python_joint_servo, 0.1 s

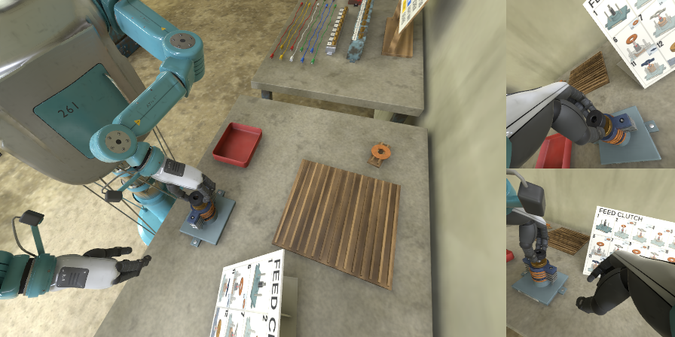R joints 27 63 -28 118 69 -52 39, 454 -229 151, -5 50 -87, 99 14 2, 22, tips 15 21 124, 16 73 125, 6 44 75. L joints 81 -4 -89 83 42 -104 111, 481 -52 136, 0 -2 -100, -88 -48 1, 30, tips 16 -23 124, 21 -69 125, 4 -67 125. Torso joints 371. Base. Camera 769 -185 638, -33 45 -83, 87 48 -9
right.servo_j([0.467, 1.096, -0.493, 2.060, 1.201, -0.899, 0.685])
right.gripper.move(0.022)
right.move_thumb(0.015, 0.021, 0.124)
right.move_index(0.016, 0.073, 0.125)
right.move_middle(0.006, 0.044, 0.075)
left.servo_j([1.406, -0.072, -1.554, 1.443, 0.733, -1.822, 1.942])
left.gripper.move(0.030)
left.move_thumb(0.016, -0.023, 0.124)
left.move_index(0.021, -0.069, 0.125)
left.move_middle(0.004, -0.067, 0.125)
torso.move(0.371)
base.move(0.000, 0.000, 0.000)

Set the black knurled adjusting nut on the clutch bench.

right.servo_j([0.468, 1.095, -0.493, 2.062, 1.199, -0.901, 0.687])
right.move_middle(0.007, 0.044, 0.074)
left.servo_j([1.425, -0.166, -1.568, 1.293, 0.808, -1.917, 2.127])
left.gripper.move(0.015)
left.move_thumb(0.018, -0.045, 0.118)
left.move_index(0.020, -0.054, 0.121)
left.move_middle(0.005, -0.061, 0.123)
